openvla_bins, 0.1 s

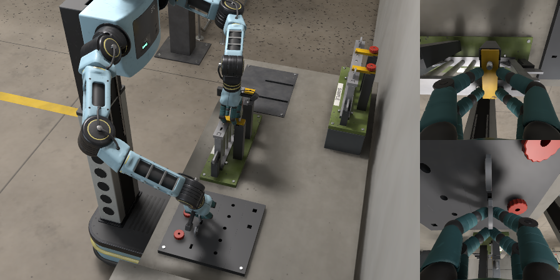R -25 226 1629, 14 35 93, -95 -21 22, 0, tips 19 -7 131, 19 9 131, -19 4 130, -19 -6 130. L 72 -77 1758, 0 72 69, -31 66 -69, 17, tips 19 16 129, 19 -17 130, -19 -17 130, -19 16 130. Base. Camera 1319, 0 -73 -68

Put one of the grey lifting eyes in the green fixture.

128 128 128 128 128 128 0 128 128 128 128 128 128 128 128 128 128 128 128 128 128 129 128 128 128 4 128 128 128 128 128 128 128 128 128 128 128 128 128 128 128
